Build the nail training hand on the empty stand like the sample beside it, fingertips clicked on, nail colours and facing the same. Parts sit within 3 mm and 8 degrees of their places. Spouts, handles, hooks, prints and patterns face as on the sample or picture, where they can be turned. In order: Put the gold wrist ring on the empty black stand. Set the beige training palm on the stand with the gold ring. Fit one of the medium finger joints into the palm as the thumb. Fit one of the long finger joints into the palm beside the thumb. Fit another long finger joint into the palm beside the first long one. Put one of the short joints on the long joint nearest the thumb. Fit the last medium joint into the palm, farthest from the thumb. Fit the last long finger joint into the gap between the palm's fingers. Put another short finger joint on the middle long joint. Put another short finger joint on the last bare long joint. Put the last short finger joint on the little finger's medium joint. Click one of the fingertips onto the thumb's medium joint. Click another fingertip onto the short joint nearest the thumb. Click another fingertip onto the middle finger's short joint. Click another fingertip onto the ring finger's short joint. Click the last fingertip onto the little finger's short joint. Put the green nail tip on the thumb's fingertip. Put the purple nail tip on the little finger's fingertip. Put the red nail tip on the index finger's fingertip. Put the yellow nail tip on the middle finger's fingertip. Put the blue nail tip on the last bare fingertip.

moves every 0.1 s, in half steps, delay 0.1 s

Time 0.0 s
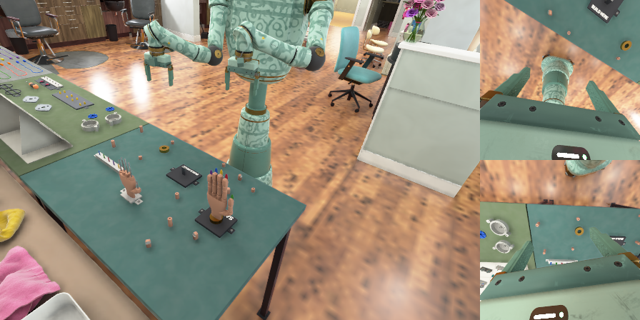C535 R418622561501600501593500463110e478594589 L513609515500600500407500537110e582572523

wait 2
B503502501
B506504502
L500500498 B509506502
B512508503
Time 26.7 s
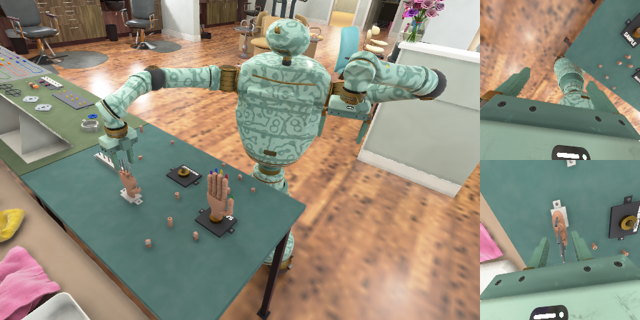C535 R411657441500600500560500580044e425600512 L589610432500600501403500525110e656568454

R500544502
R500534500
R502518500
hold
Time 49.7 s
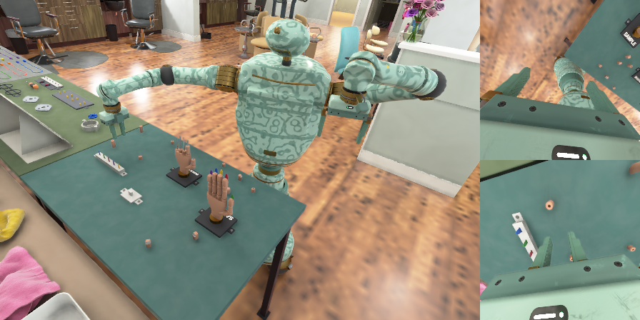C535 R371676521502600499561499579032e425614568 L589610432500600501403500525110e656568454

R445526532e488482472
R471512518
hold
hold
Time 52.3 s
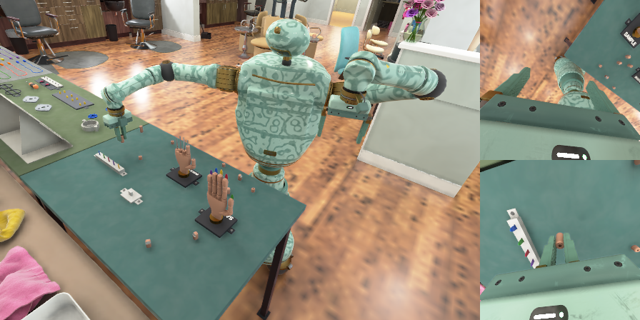C535 R385672514499600500561501579015e427610573 L589610432500600501403500525110e656568453

R606436446
R606436444e496492491
R606436444e489494479
R606434444
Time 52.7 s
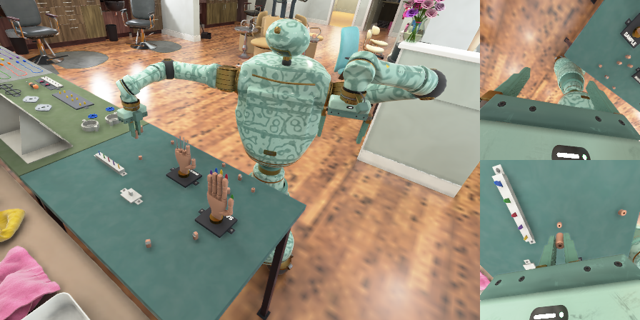C535 R406658502499600500561501579015e426608572 L589610432500600501403500525110e656568453

R606434444
R606436444
R606438444
R609442442
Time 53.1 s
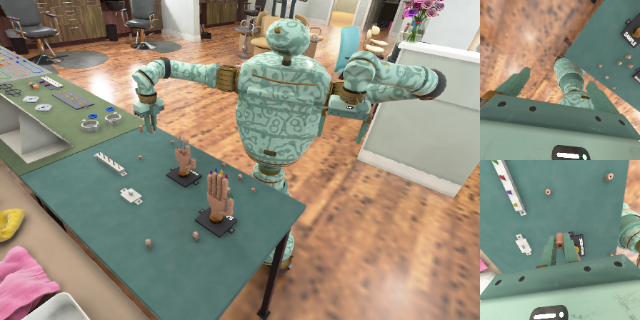C535 R428645490499600500561501579015e422604561 L589610432500600501403500525110e656568453

R613450441
R616462440
R611474443e496468396 Le498500500
R589486454
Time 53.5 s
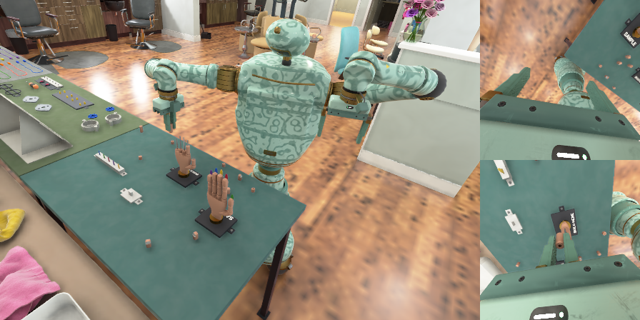C535 R450636478500600500561500579015e420599541 L589610432501600501403500525110e656568454

R561494470
R532500487
hold
R502500500
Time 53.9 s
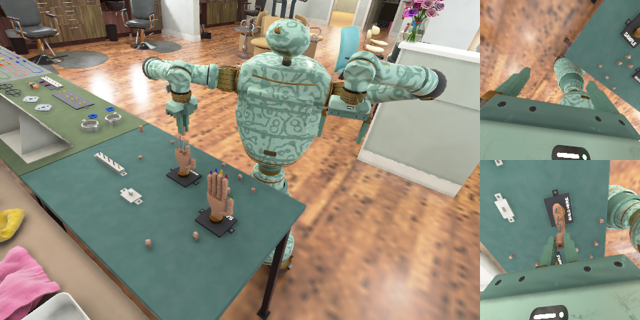C535 R458636474500600500561500580015e420596534 L589610432500600501403500525110e656568454

hold
hold
R500504500
R500508500500498500500
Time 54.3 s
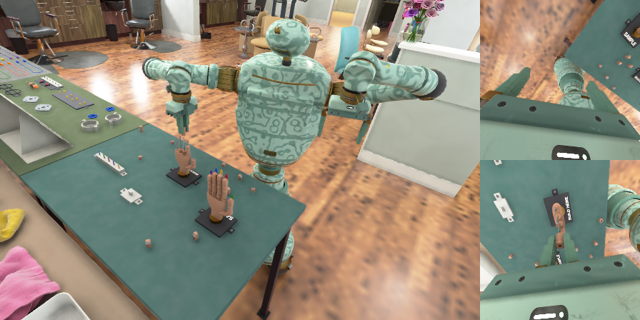C535 R458636474501600500561500580015e420596533 L589610432500600501403500525110e656568454

R500510502
R500510502
R500510500
R500508500
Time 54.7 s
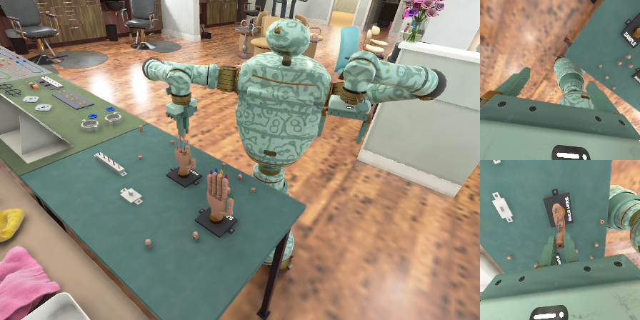C535 R458638474501600500560500580015e420597534 L589610432500600501403500525110e656568454

R500504500
hold
hold
R500518502
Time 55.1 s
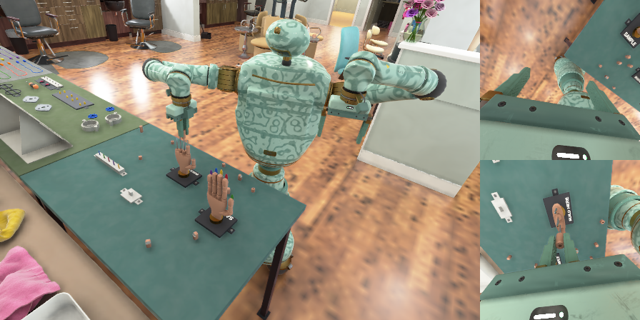C535 R458639474501600500560500580015e420597534 L589610432500600501403500525110e656568454

R500536502
R502554500
R502560500
R502550500
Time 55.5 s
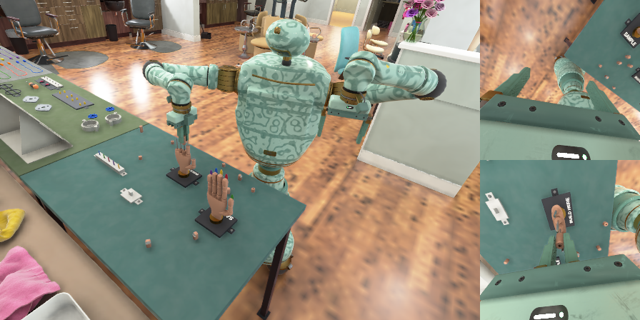C535 R458649474501600500560499580015e420601534 L589610432500600501403500525110e656568454

R500532502
R500514502
hold
R500500500
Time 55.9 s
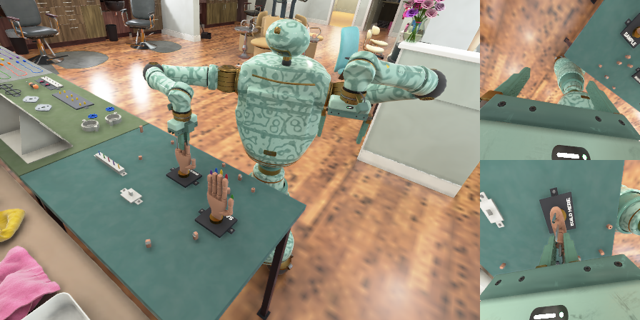C535 R458654474500600500560500580015e420602535 L589610432500600501403500525110e656568454

hold
R500500500500500500514
hold
hold
hold
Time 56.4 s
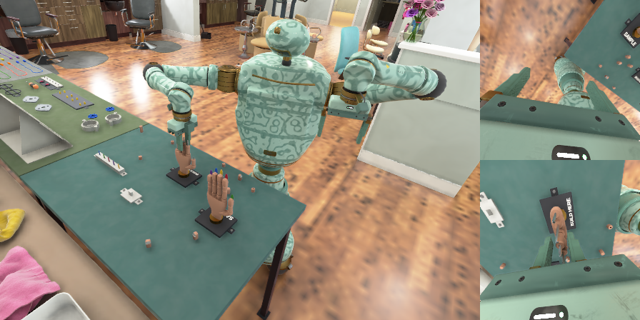C535 R458654474500600500560500580029e420602535 L589610432500600501403500525110e656568453

R500498502
R490492508
R475486519
R447498541
R419516561500500500503
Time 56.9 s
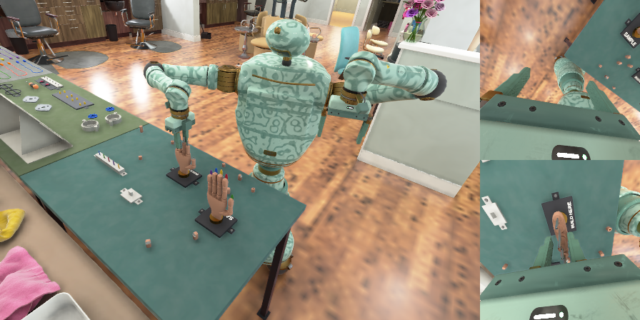C535 R452653478500600500560500580029e419603542 L589610432500600501403500525110e656568454

R402528573
R398530574
R398530574
R398532574501502502500e527510585
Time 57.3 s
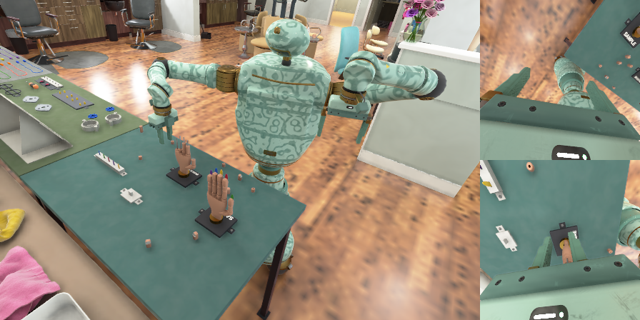C535 R431659493501600500560500580032e423604565 L589610432500600501403500525110e656568454

R397536568e525514566
R400546556e520514544
R406564533
R418576507
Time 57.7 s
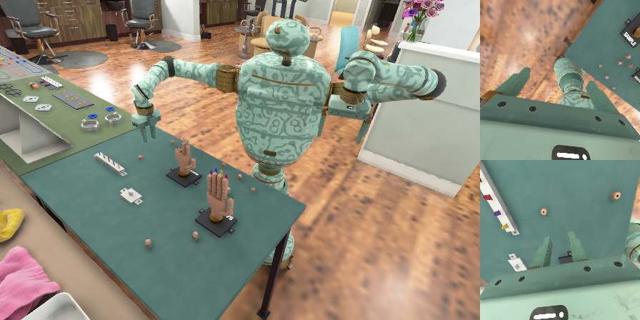C535 R410669505501600500561499579032e427606574 L589610432500600500403500525110e656568454

R443568490
R465548483
R486524488
R498506493
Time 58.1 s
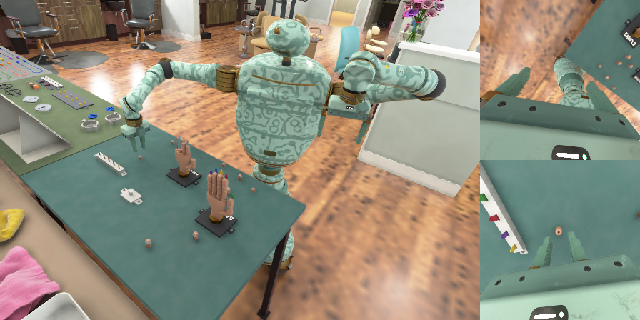C535 R402680503500600501561499579032e425607569 L589610432500600501403500525110e656568454

hold
hold
hold
hold
R502510500
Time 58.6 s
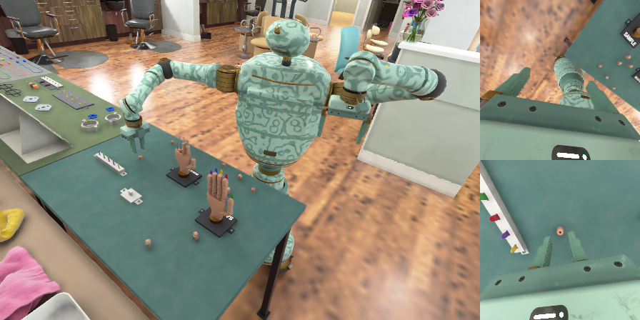C535 R402680503500600500561500579032e425607569 L589610432500600501403500525110e656568454

R502522500
R500536500
R500544498
R500540500
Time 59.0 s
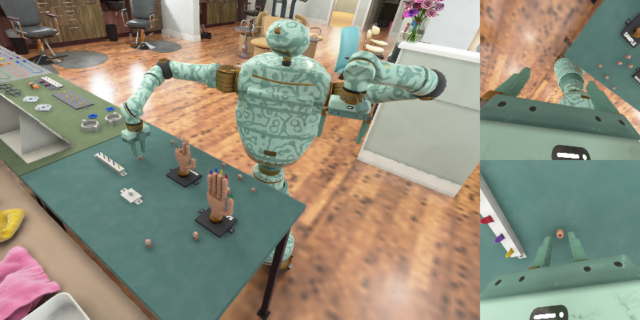C535 R402687502500600501561500579032e424607566 L589610432500600501403500525110e656568454

R501528502
R501514502
hold
hold
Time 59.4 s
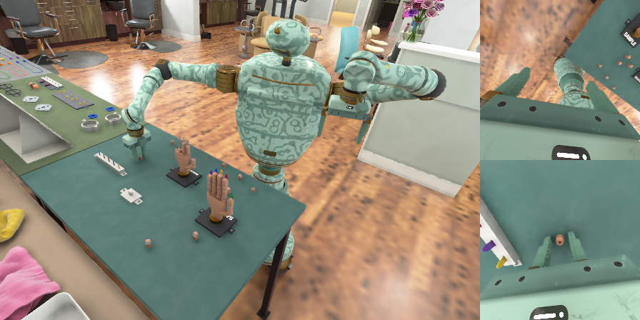C535 R402691503500600500561500579032e423607565 L589610432500600501403500525110e656568454

R500498500500500500480
hold
hold
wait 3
R505480495
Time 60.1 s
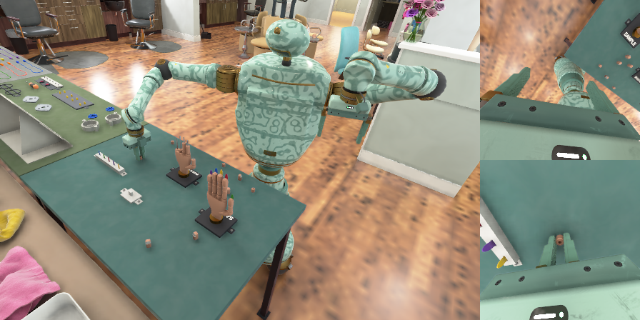C535 R402691503500600500561500579015e423607565 L589610432500600501403500525110e656568454

R515458487
R538432470
R558416455
R571406443
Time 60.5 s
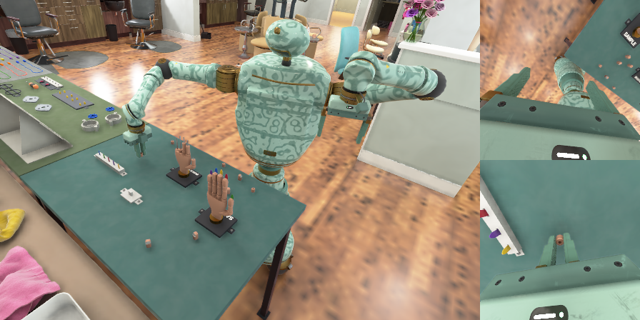C535 R407681498499600500561500579015e423606566 L589610432500600501403500525110e656568454

R574404440
R574402440
R574402440
R574402440
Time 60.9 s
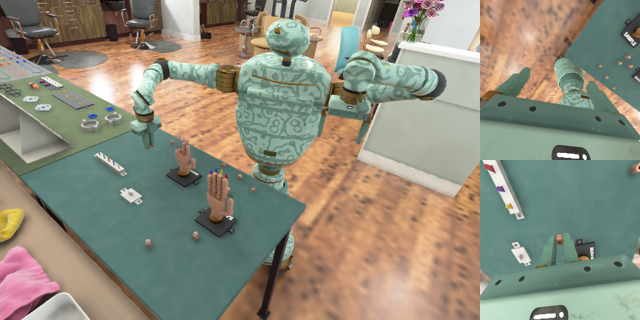C535 R422660486499600500561500579015e421604556 L589610432500600501403500525110e656568454

R576404440e488478423
R584410442e493468418 Le498498500
R595422449e498464417
R609454467e501470426 L502500500
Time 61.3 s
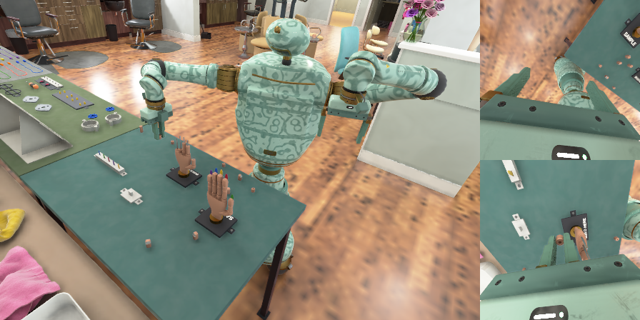C535 R439641474500600500561500579015e420599539 L589610432501600501403500525110e656568453

R617486483500498498500e505476437
R595508498e505486456
R563514503e503496472
R532512504e501502488
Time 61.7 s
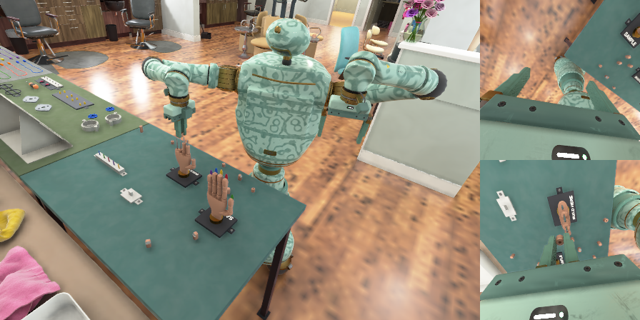C535 R460638470499600500560500580015e421595529 L589610432500600501403500525110e656568454

Re499502498
hold
hold
R500502502
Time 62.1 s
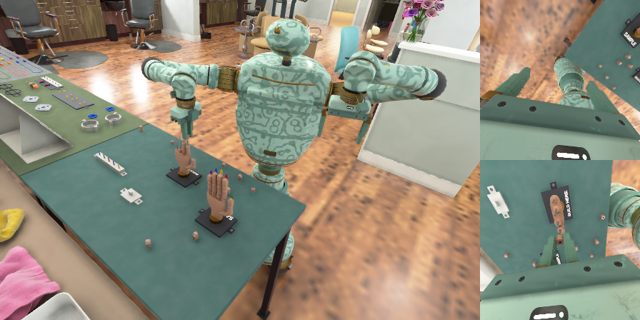C535 R463640470500600500560500580015e421595529 L589610432500600501403500525110e656568454

R500506502498500500500
R500510502
R500512502
R500512500
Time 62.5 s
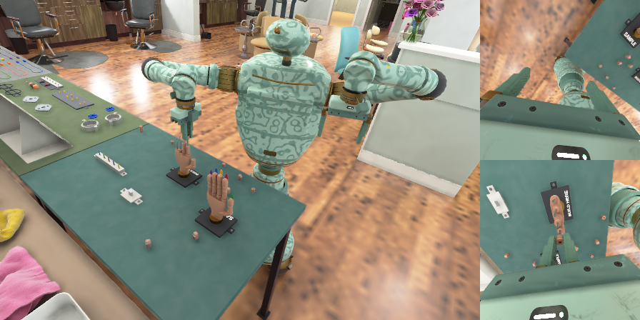C535 R462641471501600499560500580015e421596529 L589610432500600501403500525110e656568454

R500510500
R502510500
R501512502
R500512502
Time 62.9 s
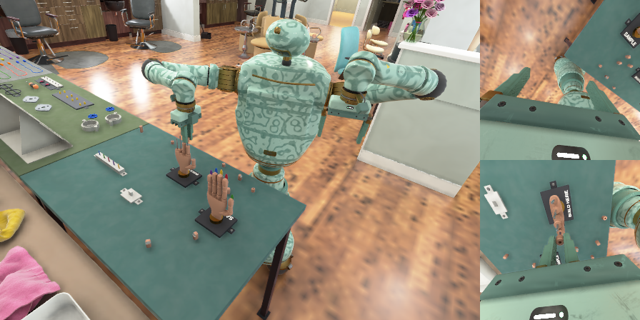C535 R463644471501600499560500580015e420597529 L589610432500600501403500525110e656568454

R500510500
R500510500
R500512500
R501512502
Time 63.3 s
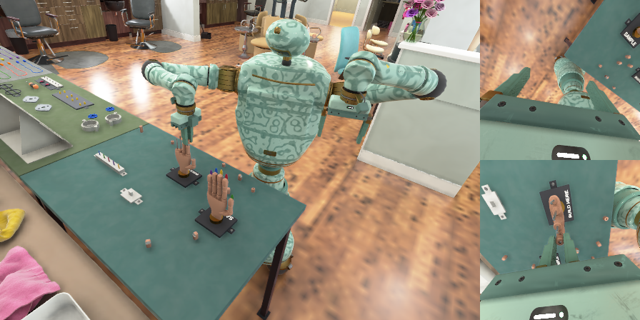C535 R462646471501600499560500580015e420598530 L589610432500600501403500525110e656568454

R502510500
R500506500
hold
R500500502
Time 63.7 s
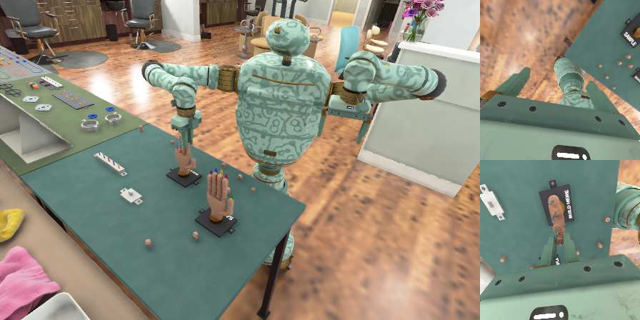C535 R462648471501600499560500580015e420599530 L589610432500600501403500525110e656568454

hold
hold
hold
R500500500500500500514
hold
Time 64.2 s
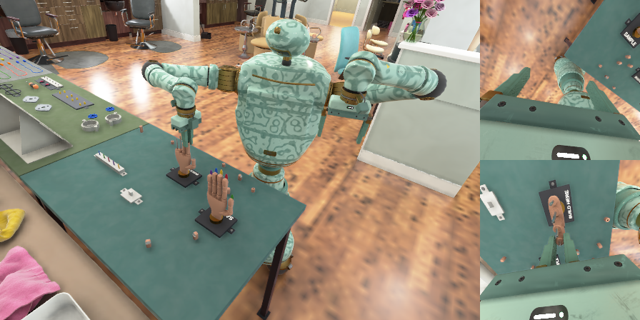C535 R462648471501600499560500580029e420599530 L589610432500600501403500525110e656568454

hold
hold
R502492500
R502478500
R499460498
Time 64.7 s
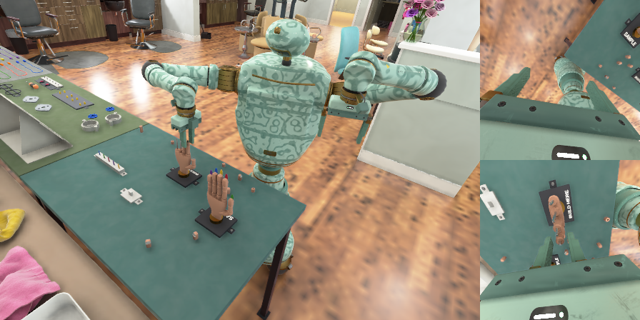C535 R463646471501600499560500580029e420598529 L589610432500600501403500525110e656568454

R497440495
R496436493
R498450493
R499470498
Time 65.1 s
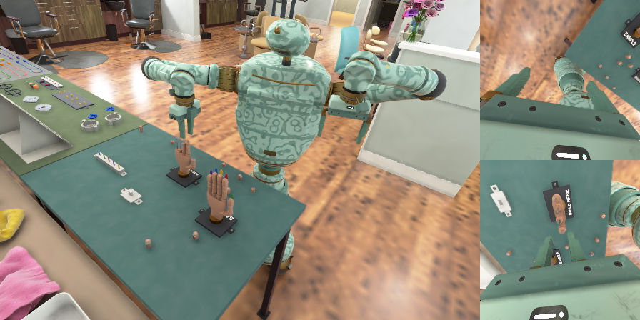C535 R462635469501600499560500580029e421594528 L589610432500600501403500525110e656568454

hold
R500496500
hold
hold
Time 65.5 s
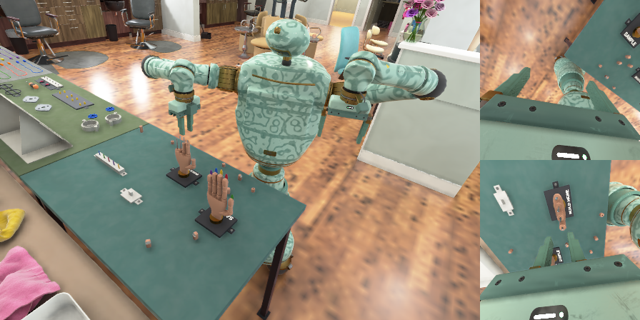C535 R462633469501600499560500580029e421593528 L589610432500600501403500525110e656568454

B496502497
R500500502 B486506488
B472512475
B462517466
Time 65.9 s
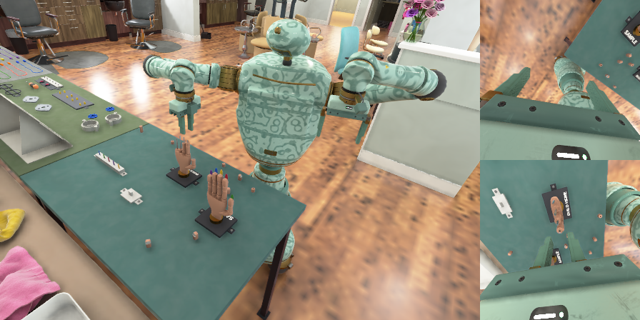C535 R463634476501600500563500578029e425593537 L588610435501600501404500529110e657568455

B459519463
B463517467
B473512477
B488506490
